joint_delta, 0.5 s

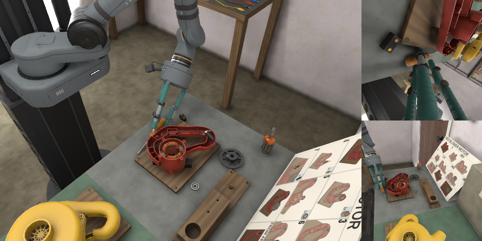R joints -50 2 44 126 -62 61 4, 402 139 25, 14 -70 -70, 91 -18 36, 34. Torso joints 746. Camera 825 -267 670, -43 53 -73, 77 64 2

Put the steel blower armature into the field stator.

R509504415519520520436490
